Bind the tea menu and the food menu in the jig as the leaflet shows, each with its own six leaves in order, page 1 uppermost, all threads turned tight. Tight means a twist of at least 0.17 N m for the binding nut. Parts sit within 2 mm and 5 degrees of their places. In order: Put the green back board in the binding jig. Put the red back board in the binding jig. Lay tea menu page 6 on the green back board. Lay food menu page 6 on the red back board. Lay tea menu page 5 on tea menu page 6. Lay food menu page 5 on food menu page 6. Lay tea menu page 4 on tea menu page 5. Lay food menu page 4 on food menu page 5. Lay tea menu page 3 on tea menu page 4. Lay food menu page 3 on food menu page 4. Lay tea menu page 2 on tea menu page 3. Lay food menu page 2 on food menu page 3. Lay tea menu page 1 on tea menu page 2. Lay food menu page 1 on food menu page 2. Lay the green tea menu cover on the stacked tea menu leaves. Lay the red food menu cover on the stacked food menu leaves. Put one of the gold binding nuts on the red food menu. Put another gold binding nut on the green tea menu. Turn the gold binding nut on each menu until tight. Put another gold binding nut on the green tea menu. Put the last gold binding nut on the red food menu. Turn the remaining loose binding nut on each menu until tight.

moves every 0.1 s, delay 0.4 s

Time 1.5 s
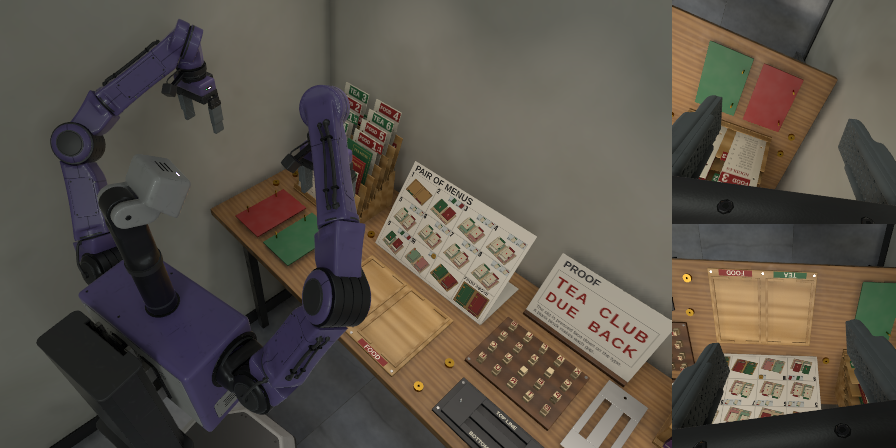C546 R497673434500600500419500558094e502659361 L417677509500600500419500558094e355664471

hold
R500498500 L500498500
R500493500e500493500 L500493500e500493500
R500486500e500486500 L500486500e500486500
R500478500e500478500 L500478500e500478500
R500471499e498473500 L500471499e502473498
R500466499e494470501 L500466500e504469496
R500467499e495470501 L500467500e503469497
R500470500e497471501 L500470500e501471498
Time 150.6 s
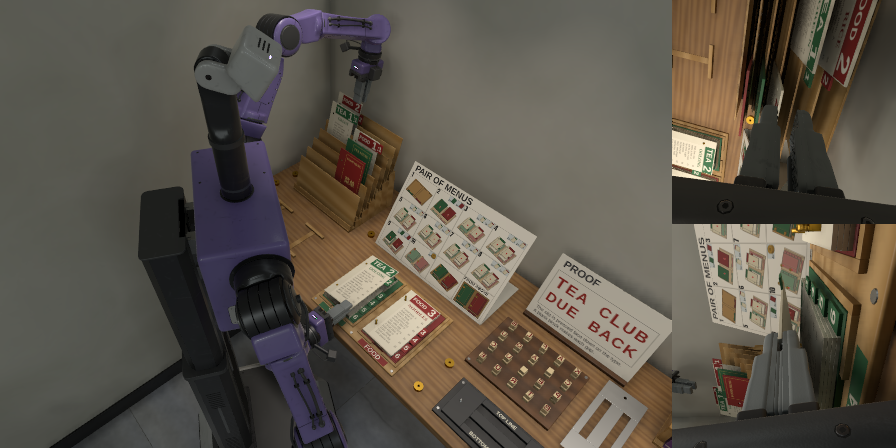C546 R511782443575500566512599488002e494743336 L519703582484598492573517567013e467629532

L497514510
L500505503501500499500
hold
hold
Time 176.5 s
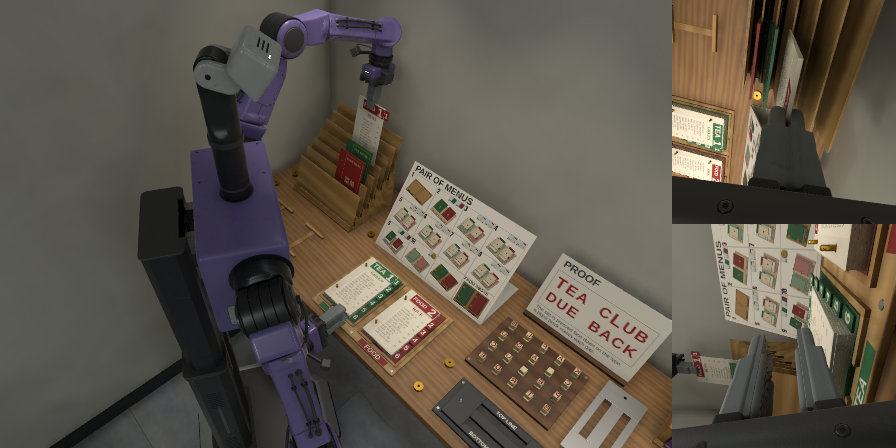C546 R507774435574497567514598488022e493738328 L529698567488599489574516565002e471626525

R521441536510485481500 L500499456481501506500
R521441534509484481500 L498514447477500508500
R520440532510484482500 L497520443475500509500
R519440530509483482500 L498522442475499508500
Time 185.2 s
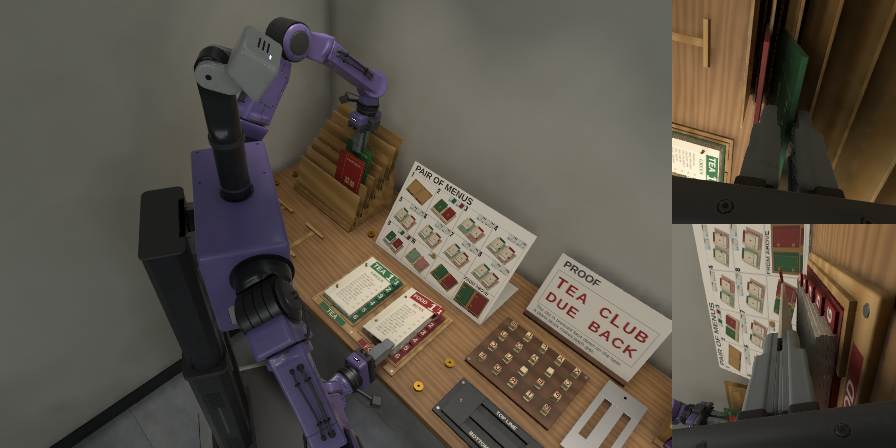C546 R538783413575500566512598487006e503722319 L520736559485598487574519565009e473631529

R500500498 L501497501
R497498487 L503478503
R493497475 L506455505
R488497470 L508436507
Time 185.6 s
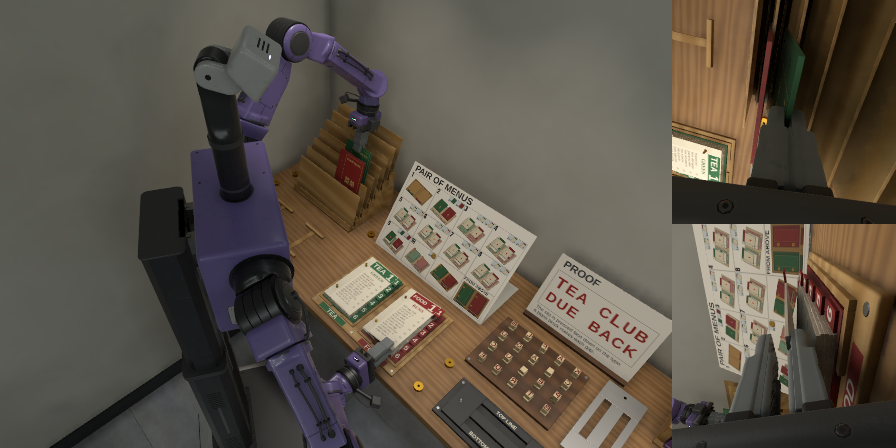C546 R538783413575500566512598487013e503722319 L520736559484598486573521565003e473631529

R485495474 L508429507
R487478488501499499500 L508427508501500499500
R492459504503498497509 L510427509501500499500e491488487
R494447525505495493500 L511428511501500498500
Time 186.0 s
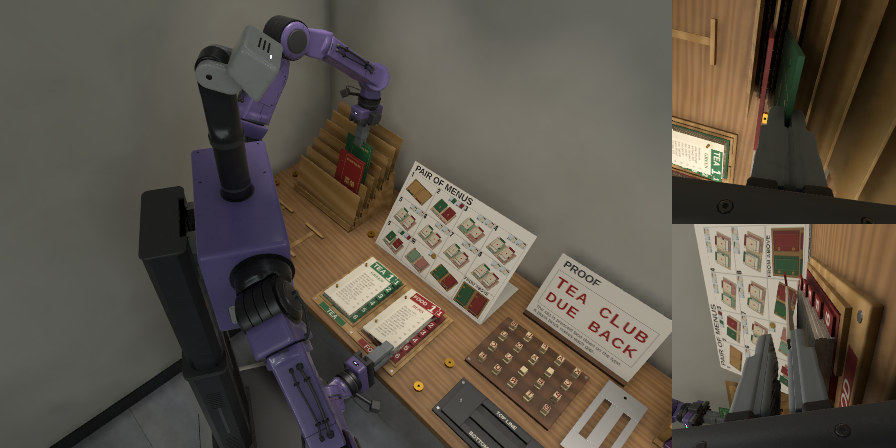C546 R537782408575500566511598487013e502720317 L521728560485598486573521565003e472629528

R494446542507493489500 L511430510
R492448554509490486500 L509438503499500500500
R491449558510489484500 L507450492495500502500
R490450559510488484500 L504471476489500506500
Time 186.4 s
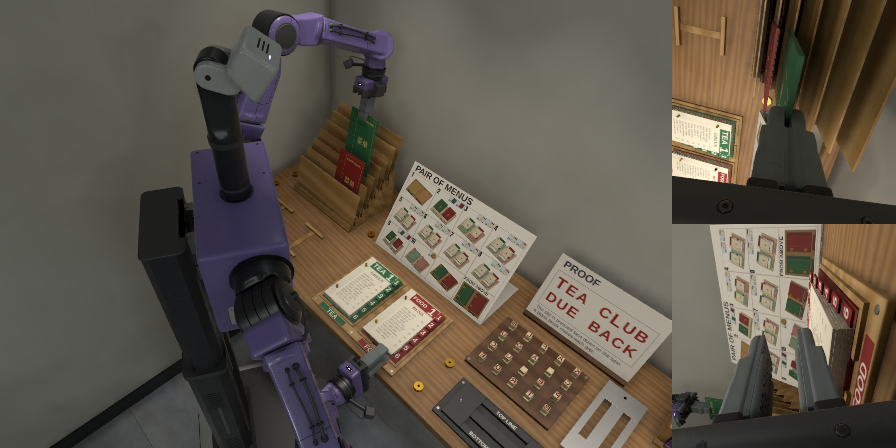C546 R533775404574498567513598488022e500714312 L524705562486598488574518565003e467624524

R490450559509488484500 L502489463483499509500
R490450559508488484500e520517526 L500502453479498510500
R490450559508487484500 L500508448477498510500
R490451559508487484500 L500512446476497509500
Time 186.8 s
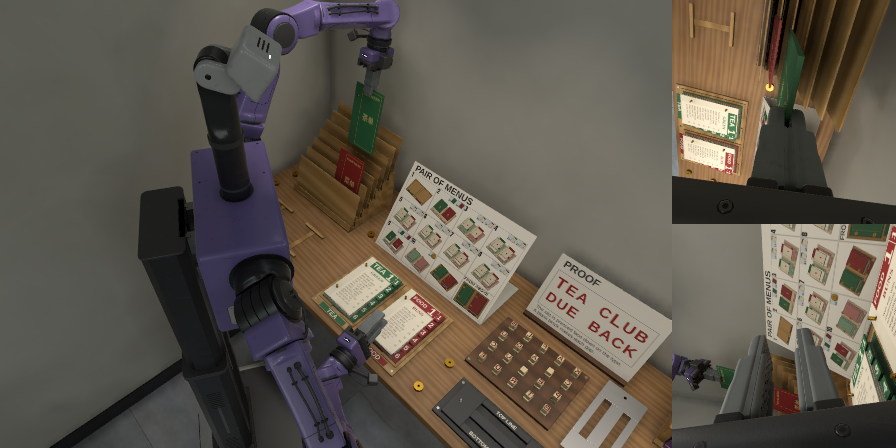C546 R531758421565481573528596500022e503715315 L527686563487598486574519565003e466622522

R490451559508486484500 L501514445476497509500
R490452558507486484500 L502517445475496508500
R491454555506486484500 L503519444475496507500
R493467540504490489500 L505521444475496505500e506509509
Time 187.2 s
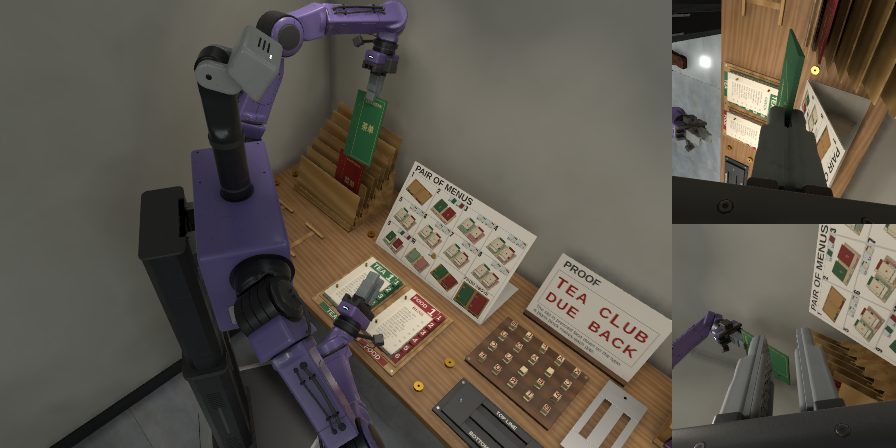C546 R528742440550464579544589513022e510721323 L527686548477591465569540560003e469624523

L505522444475495504500e507510509
R498494507501498498500 L506524444475495502500e509512510
L506523446476495501500e509513512
L505517461482496501500e507511509
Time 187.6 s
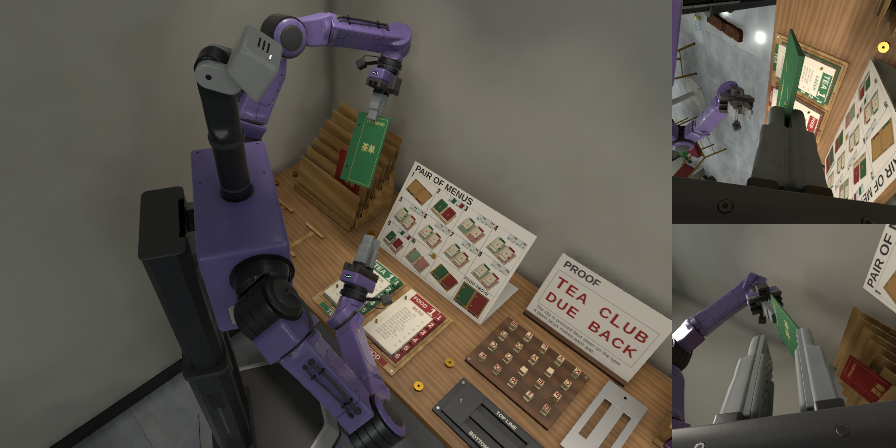C546 R525726459530450581556578528022e519724335 L528691531472576442563561549003e471627526

L503510479
hold
hold
hold
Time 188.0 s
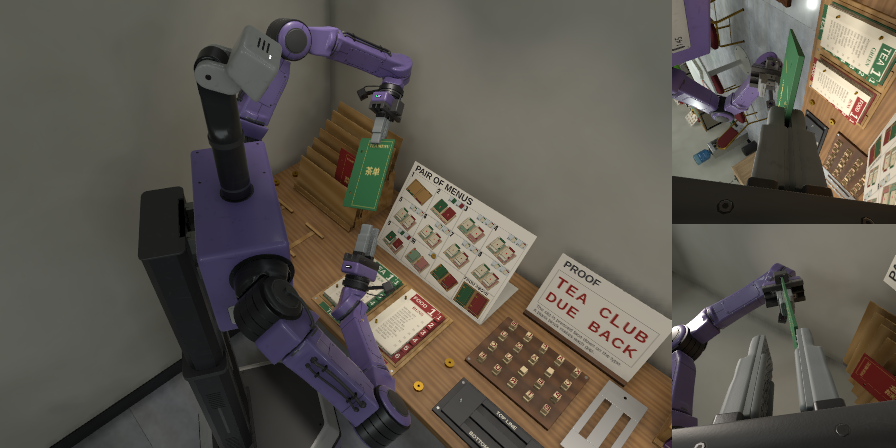C546 R524723462526448581558576531022e522724339 L530699513473557422559573534003e473630529

hold
hold
R503495509
R505490517
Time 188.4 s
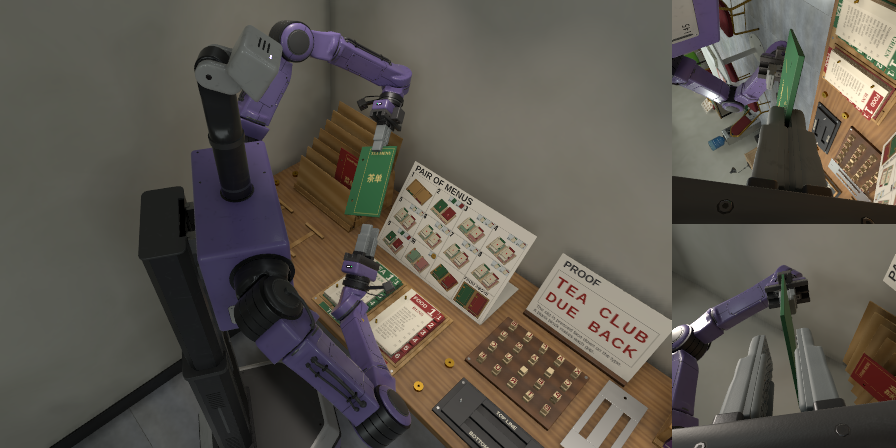C546 R524723462526448581558576530022e522724339 L530700510474552419558576530003e474632530

R507486524
R506486524
R505490517
R502494509
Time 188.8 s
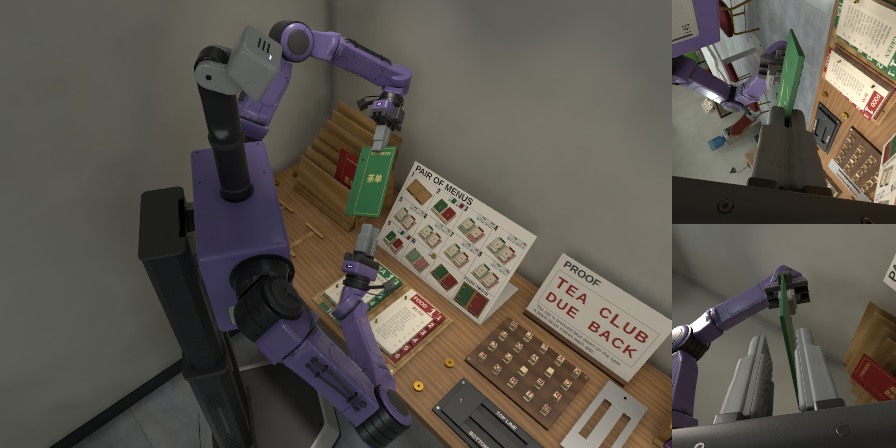C546 R525723463526448581558576530022e522724340 L530700510474552419558576530003e474632530

hold
R500499500500500500478
hold
hold
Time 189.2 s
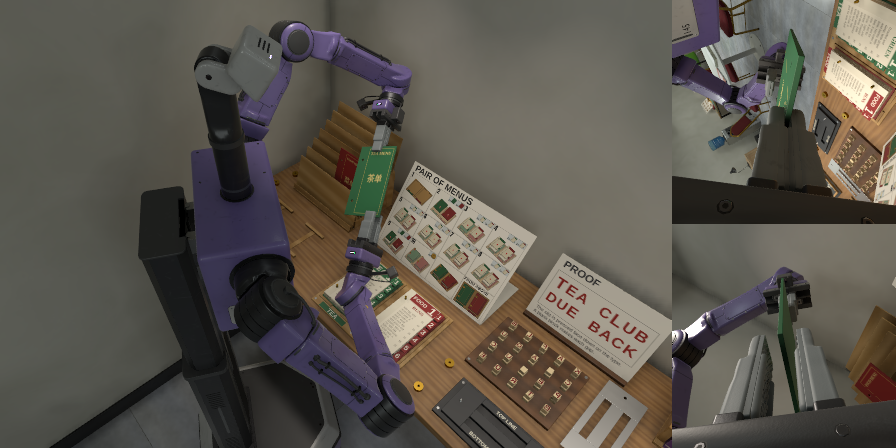C546 R527719470526447581558576531022e525725345 L530700510474552419558576530003e474632530

hold
R500500500
hold
L499500499500500500510
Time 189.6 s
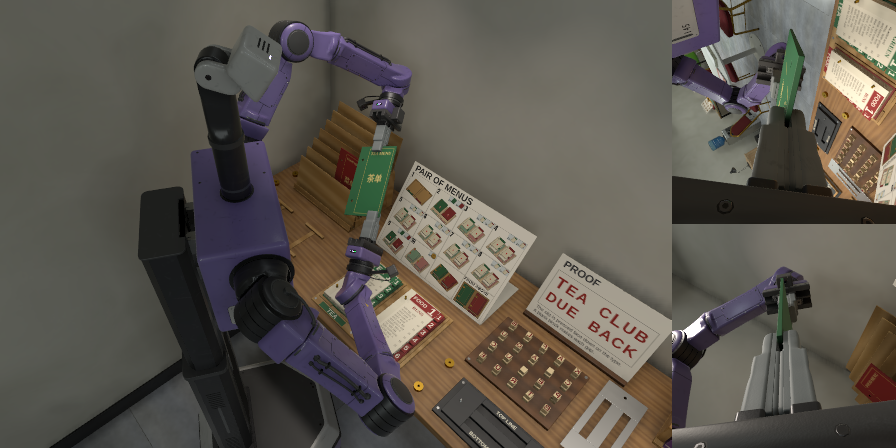C546 R527718471526448581558576531003e525725346 L530700510474552419558576530003e474632530

hold
L500500500
hold
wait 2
R499502498500500501500 L500498502
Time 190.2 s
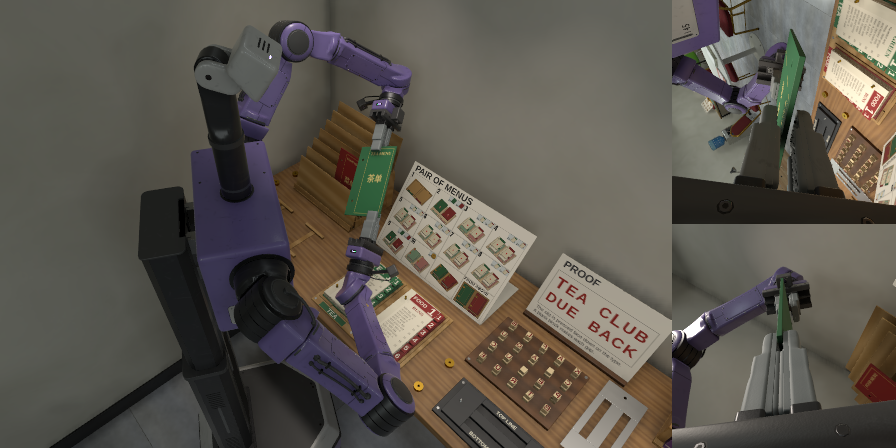C546 R527719471526448581558576530003e525725346 L530700510474552419558576530013e474632530

R495514487499502503500 L501491513503501501500
R491529474497505507500 L501483526507503502500
R488542466494508511500 L498479533514505503500
R487548465491511515500 L493480533519507504500
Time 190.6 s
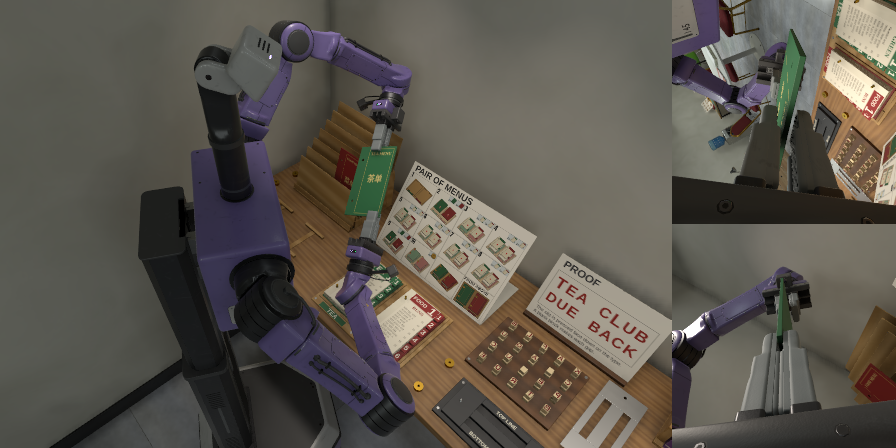C546 R527719471526448581558576530003e525725346 L530700510474552419558576530013e474632530

R486551468490512517500 L491483531522507504500
R485553470490513518500 L491488530524507503500
R484554472490514518500 L493493532524507501500e502487479
R484554474490514517500 L496499533524506498500
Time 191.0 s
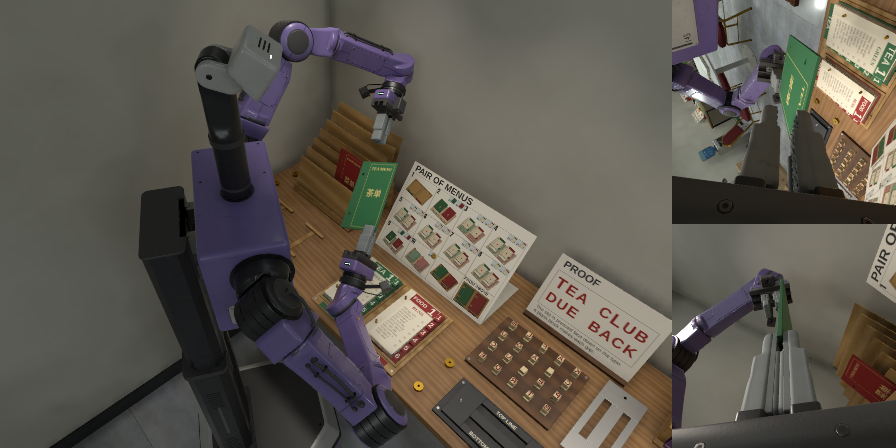C546 R525728463534454582553581524003e521727341 L530696518471559425557574535013e474632531

R483555475490515517500 L499505534524504496500
R482555476490515517500 L503511534524502493500
R481555478491515517500 L506518534524500490500
R482555480491514515500 L509523533523498488500
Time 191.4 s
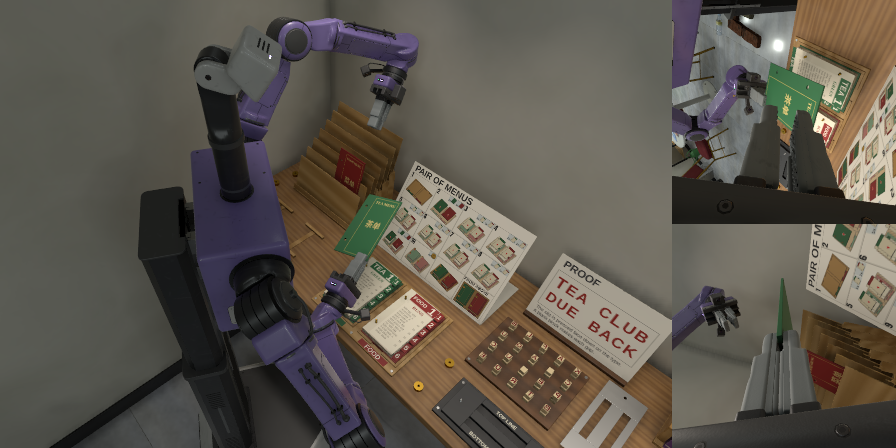C546 R520745453554472579538592507003e511731334 L528692528464575444559565549013e474629526

R487553486494510511500 L512528533522497486500
R493549492 L513528531520496486500
R498534498 L510522523514496490500
R500519500 L506512513508498494500
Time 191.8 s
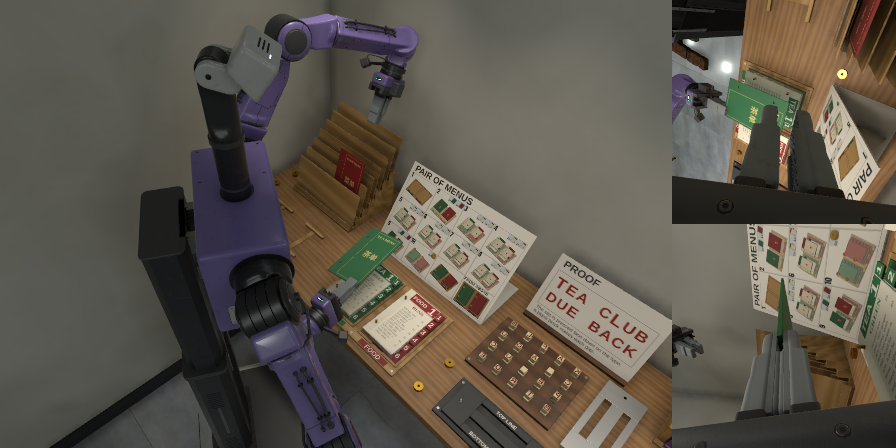C546 R514763446570492571519598492003e501737332 L529696538470589466564545562013e474625520

hold
L501501501
hold
hold
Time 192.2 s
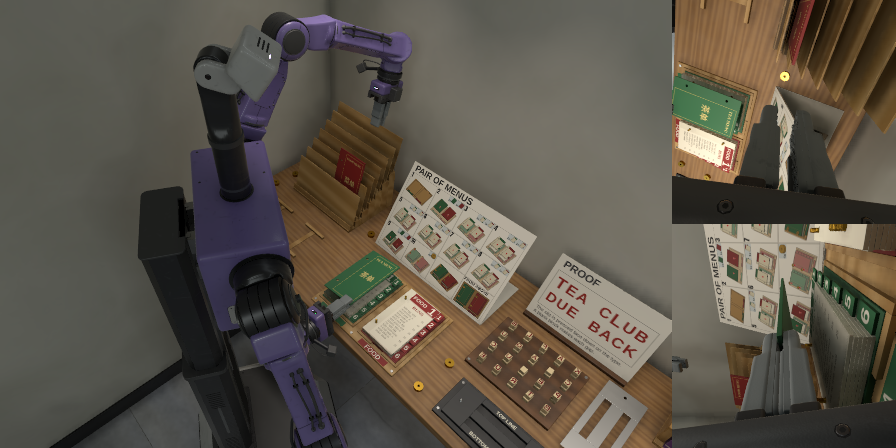C546 R511777443575500566512598487003e494741334 L532704547483597483566524572013e473623517

hold
hold
L500501499
hold
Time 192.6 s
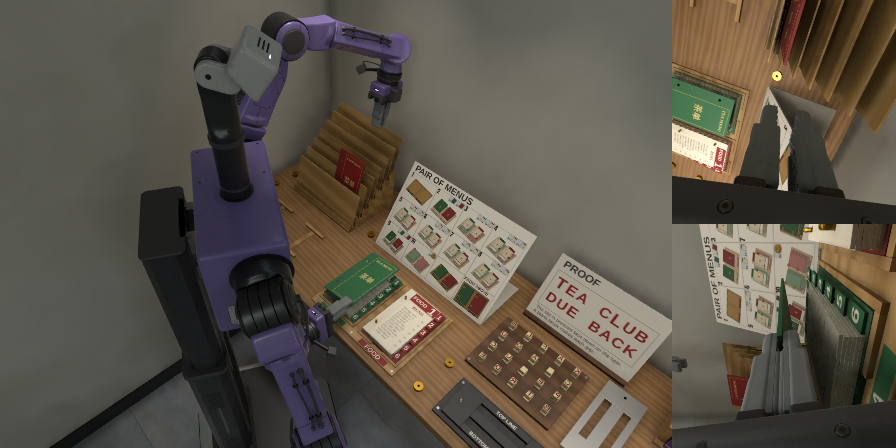C546 R511778443575500566511599487003e494742335 L533704548485598485566521572013e473623517

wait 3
R499501499 L485517506501503503500
R499503499 L470535513502507505500
R499505499 L459551518502509503500
R499507501 L459558519501508499500e492504515
R499508501 L465562515499505495500e493506519
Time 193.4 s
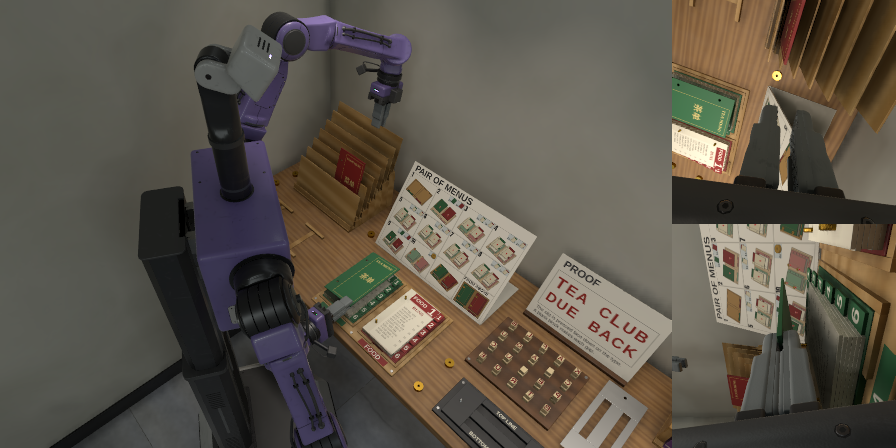C546 R511778443575500566511599487003e494742335 L533705548484598485566521572013e473623517

R499508501 L472561510499503494500e496509520
R500506500 L482545504
hold
L497508500
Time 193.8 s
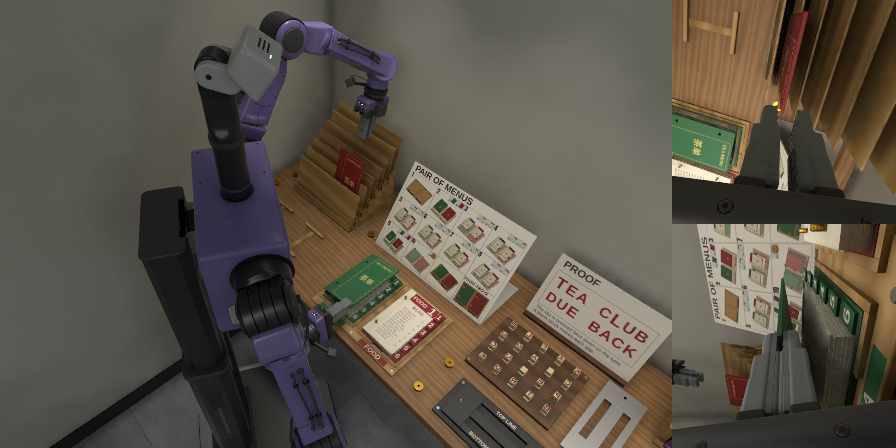C546 R511780443575500566511599487003e494742335 L521720553481597488571522567013e471624520

hold
R500500499
hold
hold
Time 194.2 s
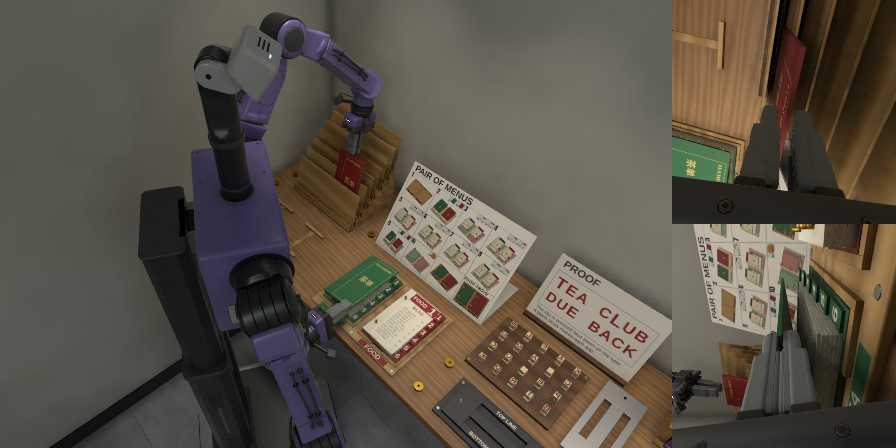C546 R511782443575500566511599487003e493743336 L516734555485598487574520565013e471626525

hold
L500499501
hold
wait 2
L499507499
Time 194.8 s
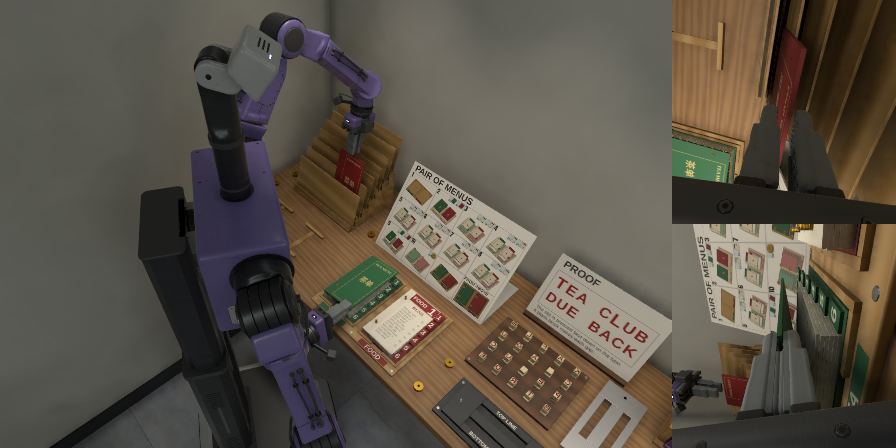C546 R511782443575500566511599487003e493743336 L515734555485598487574519565013e470626525

L499515498
L498521497
L498522498
L498516499
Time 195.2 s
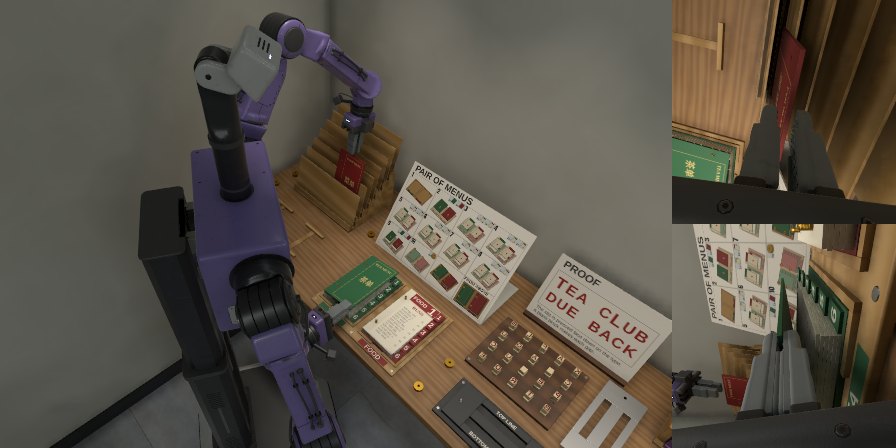C546 R511782443575500566511598487003e493743336 L515734555485598487573519565013e470626525

hold
L500502499500500499500
R500500500500500499510 L500500499500500499487
hold
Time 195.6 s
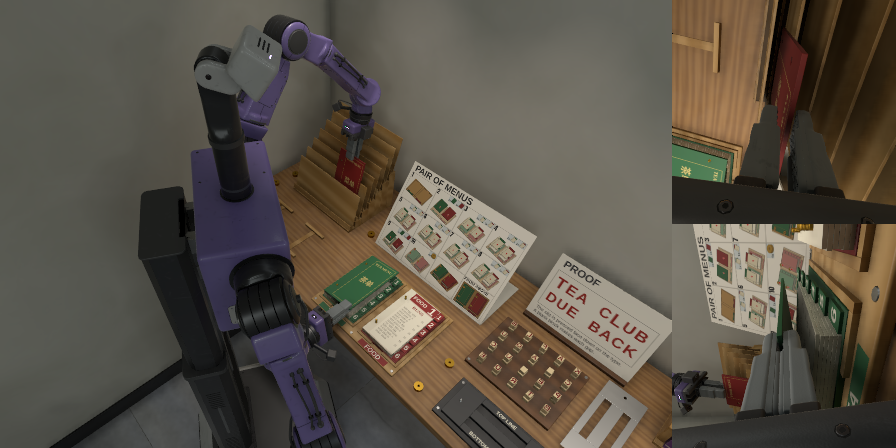C546 R511782443575500566511599487003e493743336 L515740555485598487573520565013e472628527

hold
R500500500
hold
hold
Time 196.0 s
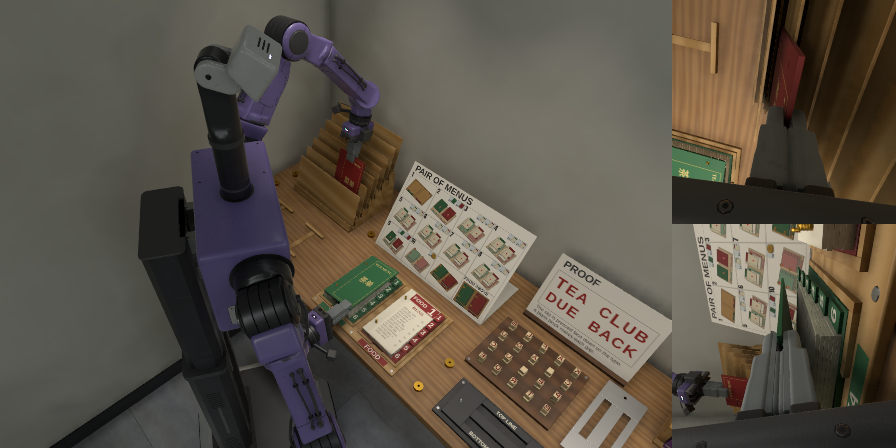C546 R511782443575500566512598487013e493743336 L514742554486598487574519565004e473629528

R499500498 L501497501
R497499487 L503477503
R494497475 L506453505
R489497470 L508434507
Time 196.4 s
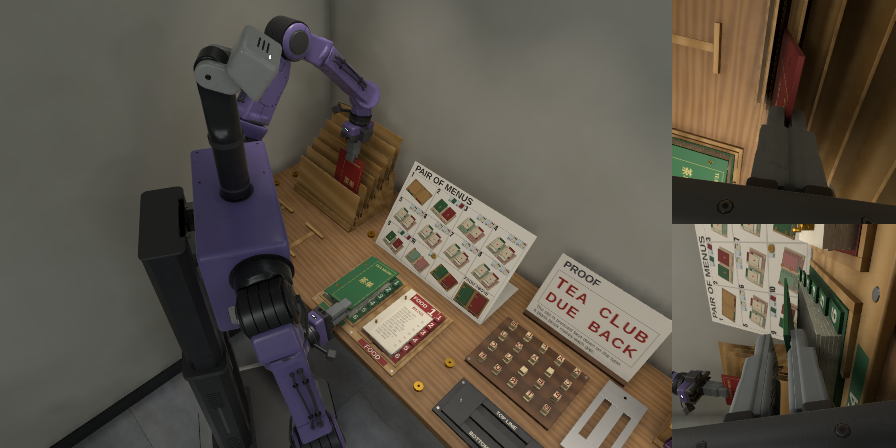C546 R511782443575500566512598487013e493743336 L514742554485598486573520565004e473629528

R486494473501500500503 L509426508
R489478486502499499500 L510424509
R498458500503498496506 L512428509499500501500
R509444518505494491500 L512445496493500504500
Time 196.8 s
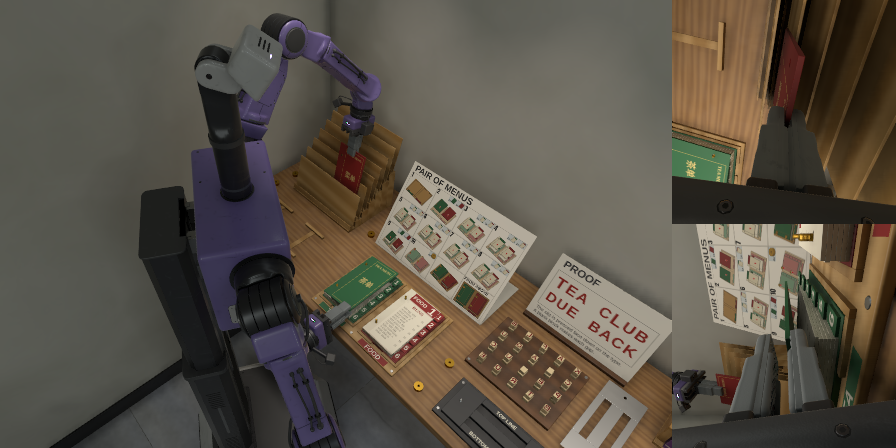C546 R510781439575500566512598487013e493742334 L515734555485598486573521565003e471627527

R517442530507491486500 L512464480485499507500
R521443537509488482500 L511480466480498510500
R522443538511487480500 L511486459477498511500
R521443537511486480500 L510489456476498511500
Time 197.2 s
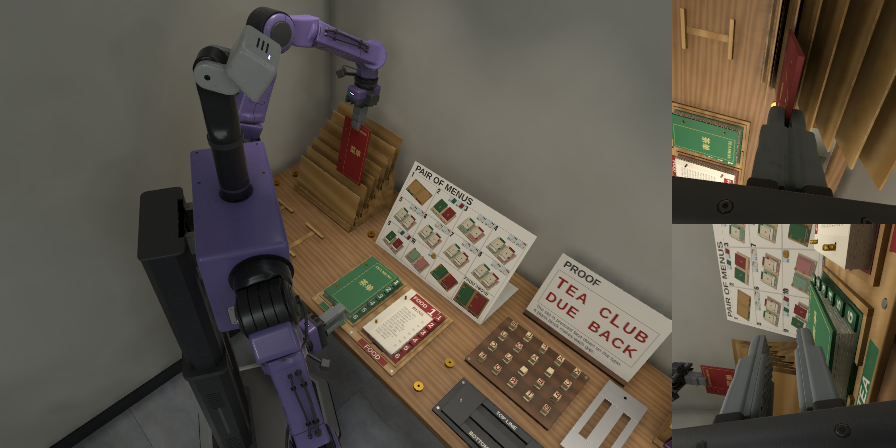C546 R507774434574497567514598489022e493738328 L519710558486598487573519565003e464622522

R520442535510485481500 L509490455475497510500
R519442533509484481500 L509491452475497509500
R519441531509484482500e539479516 L510492450474496508500
R519441529509483482500 L512495446474495506500
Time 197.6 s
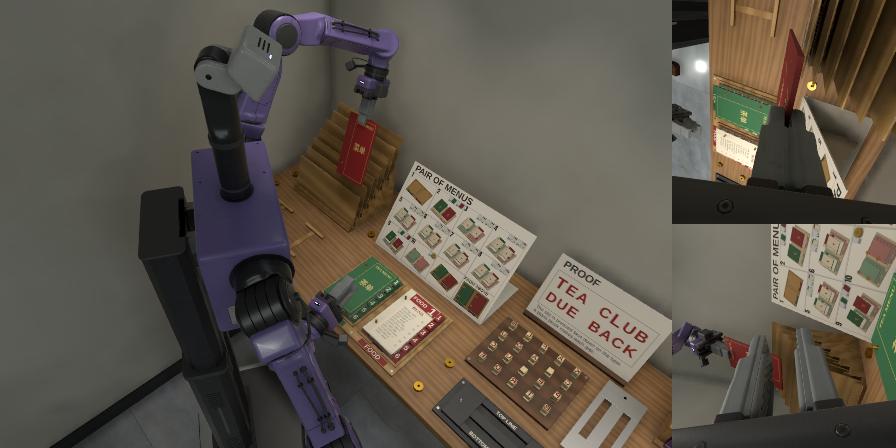C546 R514755446562477575533594501022e501735330 L522703548476591467569540560003e467624523

R519444526509484484500 L512497443474494504500e507511510
R513459518506488488500 L513500440474494501500e505509509
R507477510 L512502441475494500500e504508508
L508501456482495499500
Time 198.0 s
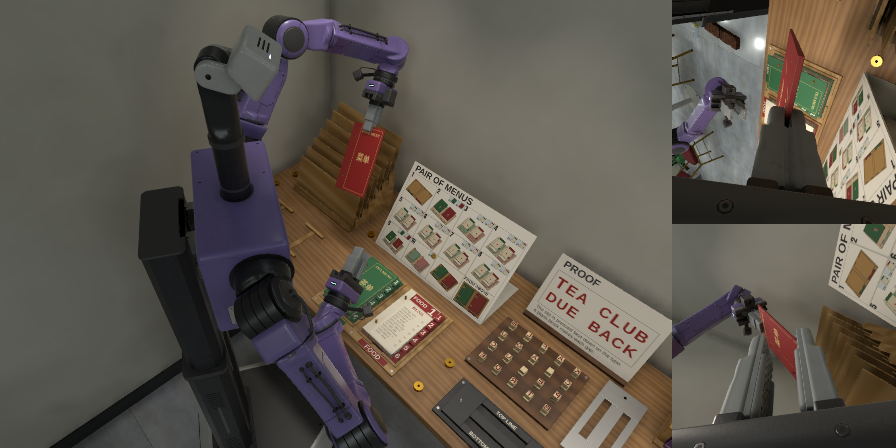C546 R520736456542458580550584518022e512731335 L525700532470576443562561549003e472628527

hold
hold
hold
L500500499499500500500
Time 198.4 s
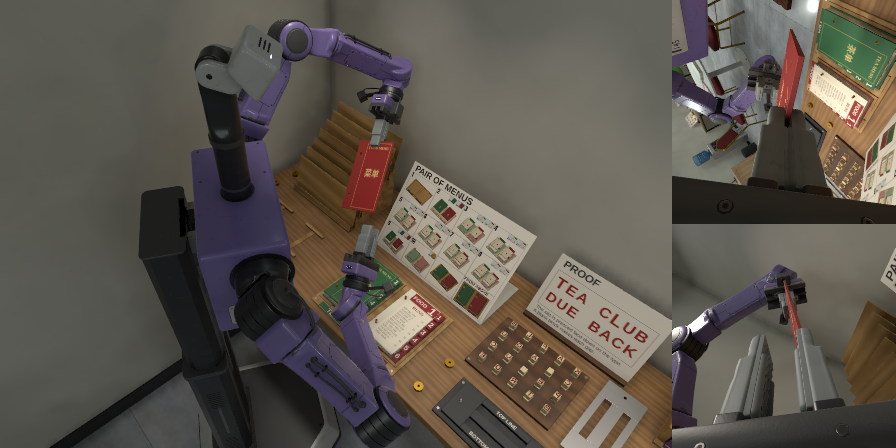C546 R525724462526448582558576530022e522724339 L529700514472557423558574534003e473631530

hold
R501498504
R503493512501500500500
R505488520 L500500500
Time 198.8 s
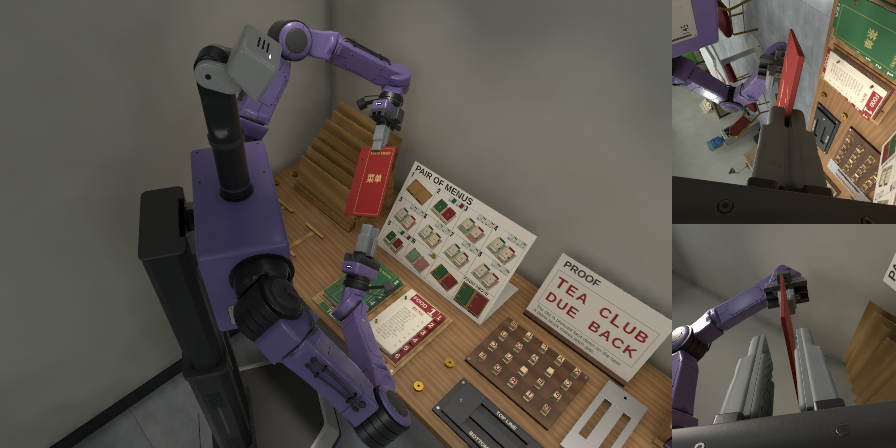C546 R525723462525448582558576530022e522724339 L530700510474553419558575531003e474632531

R507486524
R506488522
hold
hold
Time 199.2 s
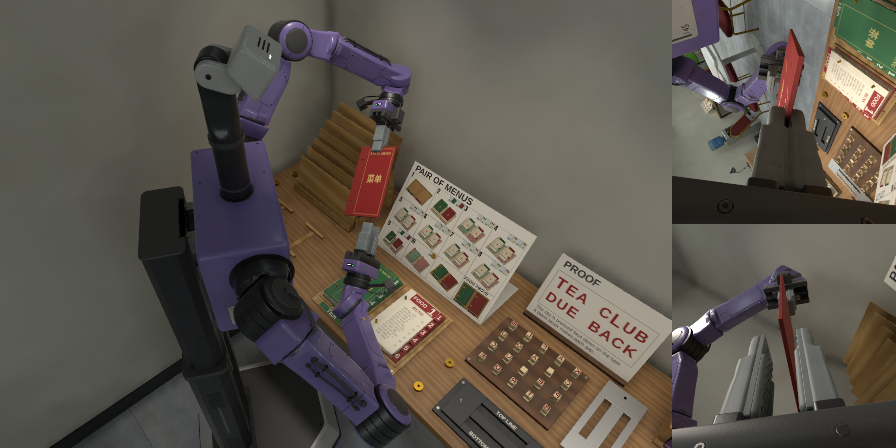C546 R525722464526448581558576531022e522724340 L530700510474553419558576531003e474632531

hold
R500499500501500500478
R500499500
hold
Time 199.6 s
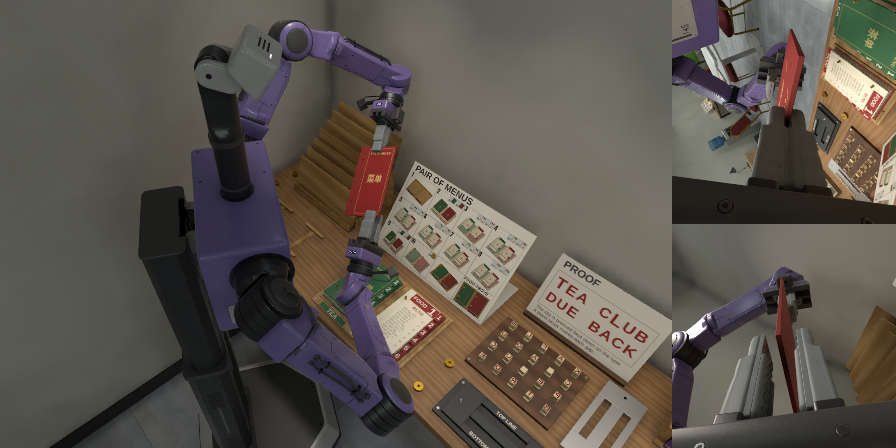C546 R527719471525447581558575531022e525725346 L530700510474552419558576531003e474632531

R500500500500500500500 L500500500499500500500
hold
hold
L500499500500500500510
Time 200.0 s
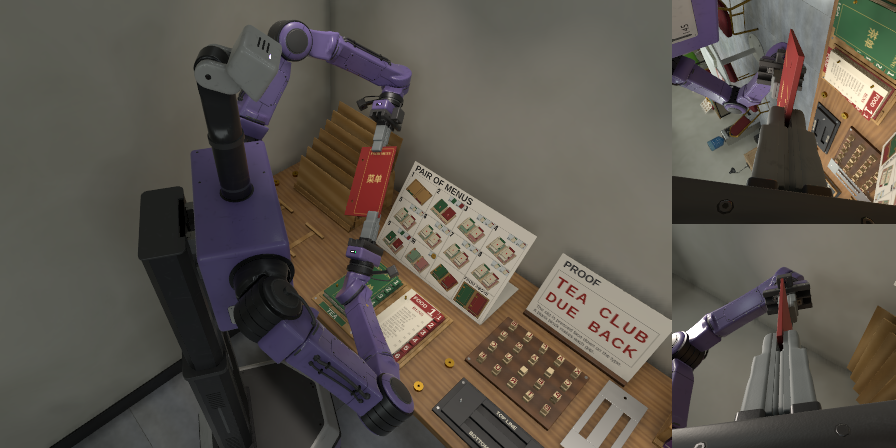C546 R527719471525447581558575531003e525726346 L530700510474553419558576531003e474632531

hold
hold
hold
hold
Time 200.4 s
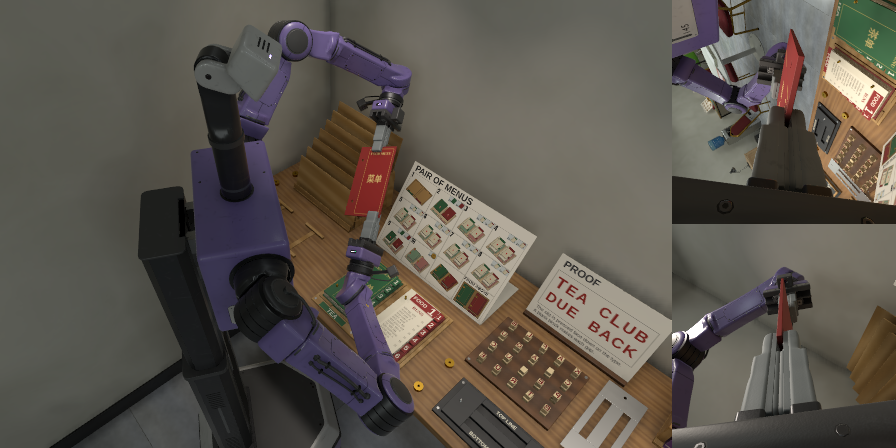C546 R527719471525447581558575531003e525725346 L530700510474552419558576531003e474632531

hold
R500506491499500502500 L500496507502501500500
R499518475497501504500 L502490520505502501500
R501531459494503508500 L501486530510503502500
R504539450492504512500 L498486532516505503500
R508543447490505515500 L495490530520506503500
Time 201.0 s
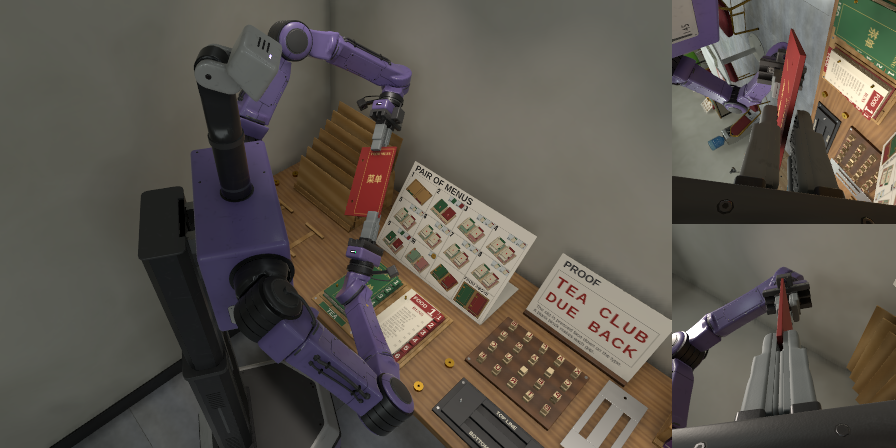C546 R527719471525447581558575531003e525725346 L530700510474552419558576531013e474632531

R511544446489507516500 L493493529523507502500
R512546446489509516500 L494497530524507501500
R513546447489510516500 L496500532524506500500e504488477
R513547448490512515500 L498503533524505497500
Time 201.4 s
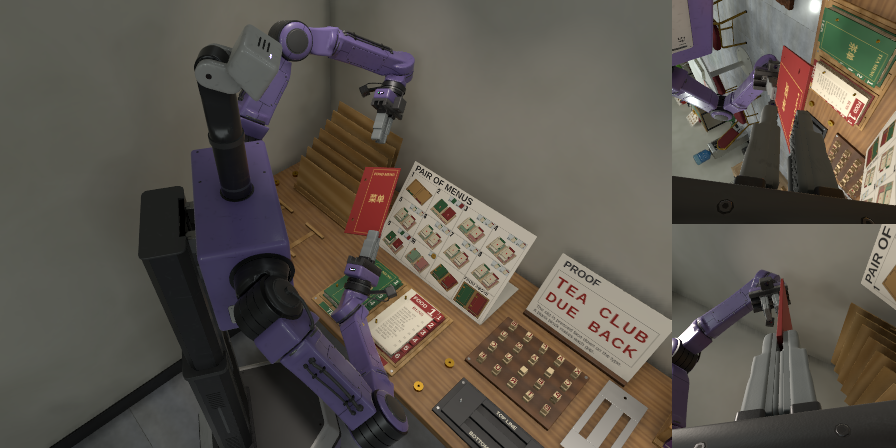C546 R528728459532456583551582524003e521724337 L530696519470561426558573537013e474632531

R513547448491514514500 L501507534524503495500
R513548448491516513500 L503511534524501493500
R513548447492517513500 L506514534524499490500
R513548449493517512500 L509518534523498488500
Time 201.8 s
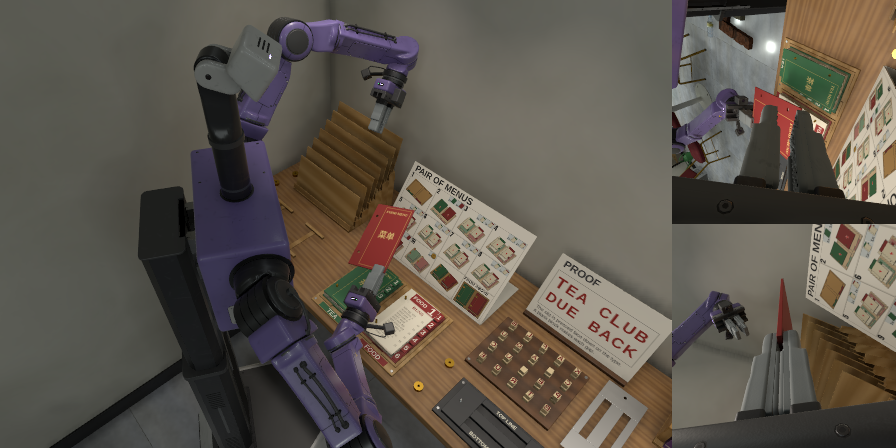C546 R531743441547473584537593509003e513718323 L529695529466577447560562551013e474629526

R513548452494517512500 L511520534521496487500
R510548462495514509500 L510518528517496488500
R507547477497509506500 L507512518511497492500
R503539490
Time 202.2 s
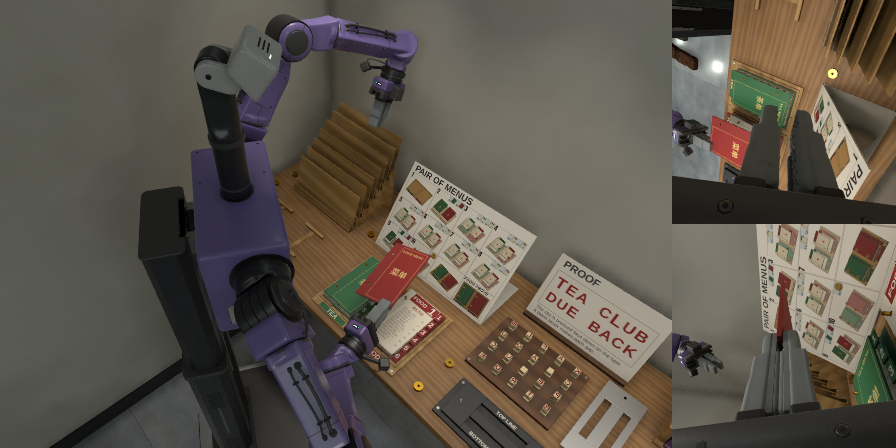C546 R535759424563489577523597495003e506714316 L530699539472591469565542564013e474625520

R501525497
R500511500500501500500
hold
hold
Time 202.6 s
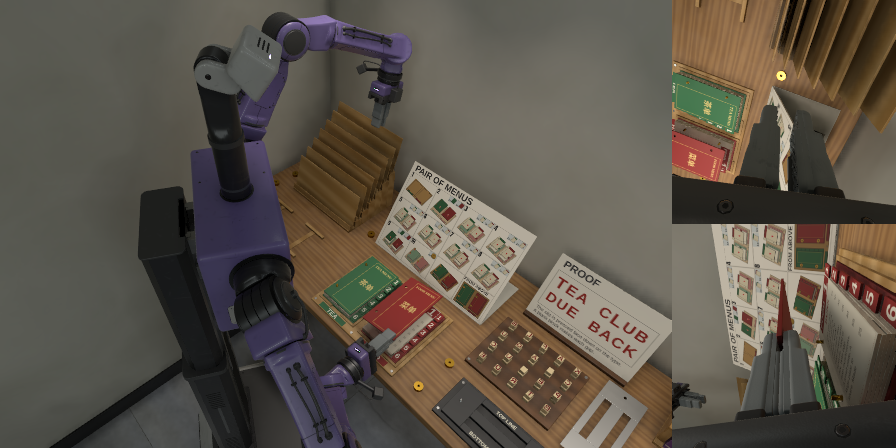C546 R538774413574500567512598487003e503716314 L533704548484597484566523572013e473623517

hold
hold
hold
hold
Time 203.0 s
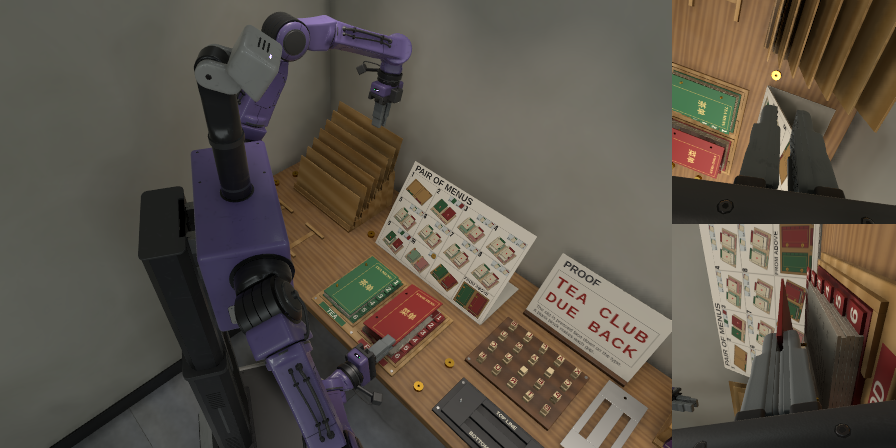C546 R538778413575500566511598487003e503719317 L533704548485598485566521572013e473623516

L499501499
hold
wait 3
R500501499
R499503499
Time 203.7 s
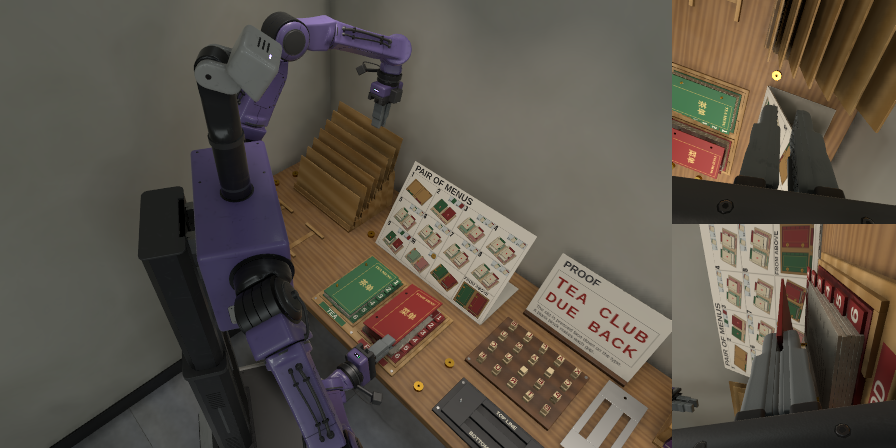C546 R538778413575500566512598487003e503719317 L533705548485598485566521572013e473623516

R499505500
R499506500
R500508500
R500509500
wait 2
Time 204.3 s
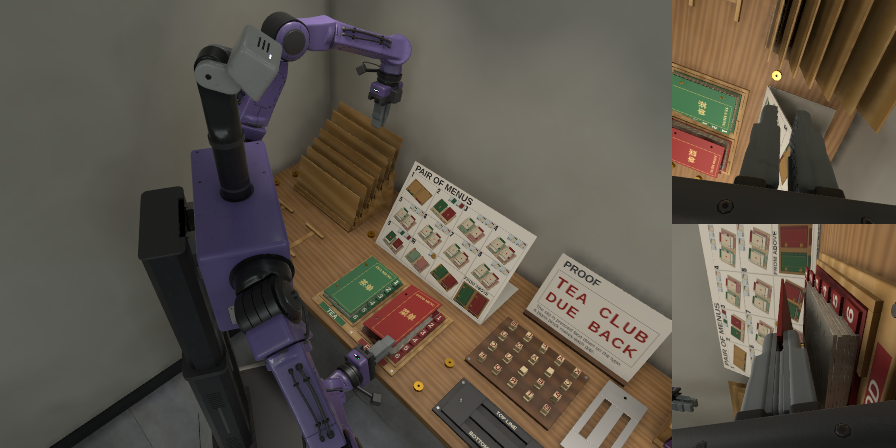C546 R538779413575500566512598487003e503720317 L533705548485598485566521572013e473623516

R500501500
hold
hold
R500500500500501500510 L485515508500492500518
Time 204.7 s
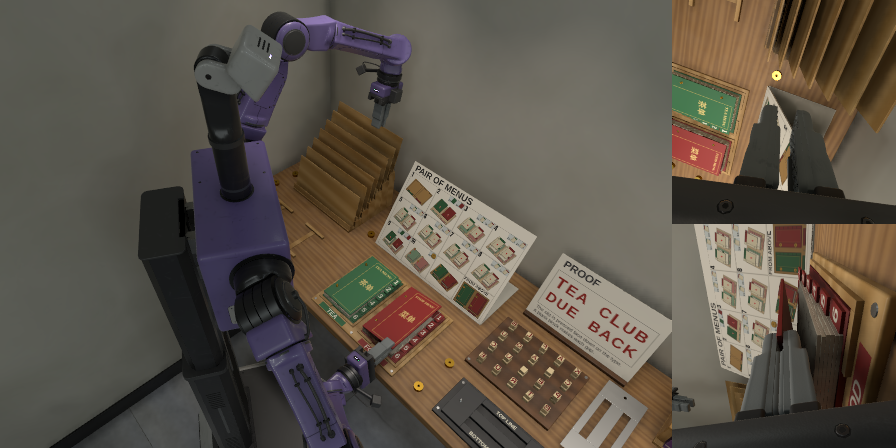C546 R538782413575500566512598487003e503721318 L533705548485598485566521572013e473623516

L470529517500484500525
L456541525501477501500
R499499499 L450543529501475501500
R496498488 L447542531501474501500
R493497475 L446539532502475501500
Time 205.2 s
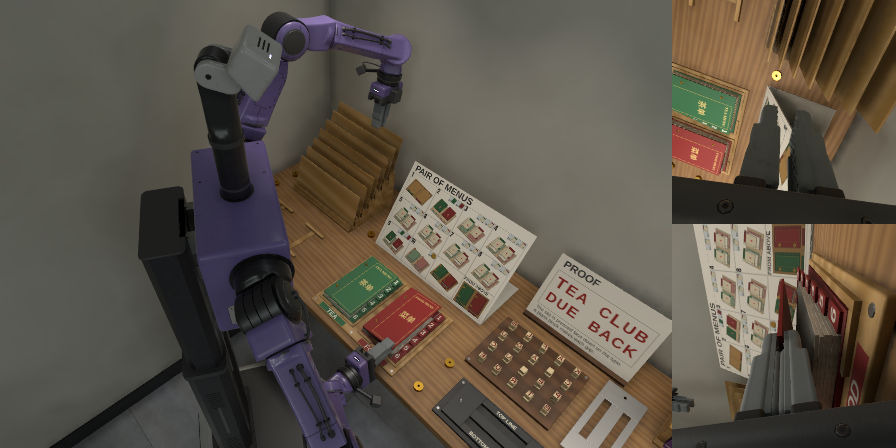C546 R538782412575500566511598487014e503721318 L532705548485598485565521573015e472623516

R488497469 L444537532503475501500
R486494473 L443534532503475501500
R488477483 L442534532504475501500e491505514
R496459491500500501511 L442534533504475502500
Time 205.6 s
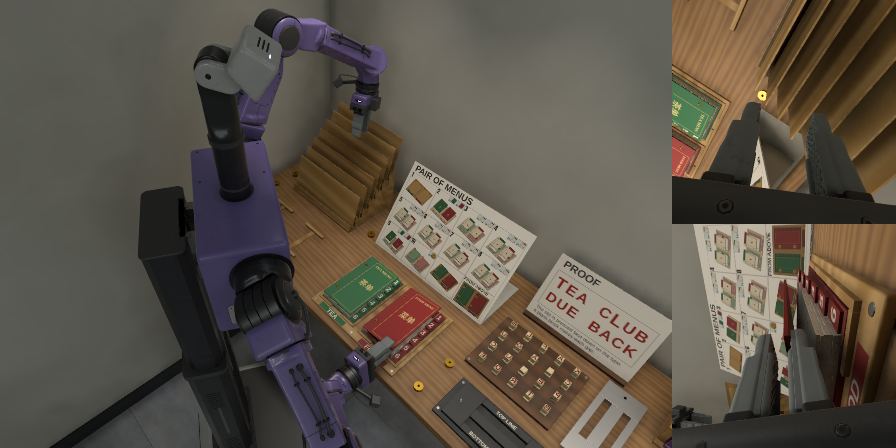C546 R538782412575500566511598487013e503721318 L518719557488598482543521588038e468623521

R517459493498498506500 L442535533504475502500
R539472492497497512517 L443535533505475502500
R556488489495496518500 L445536531505475501500
R564496487494496521500 L447538529506475501500
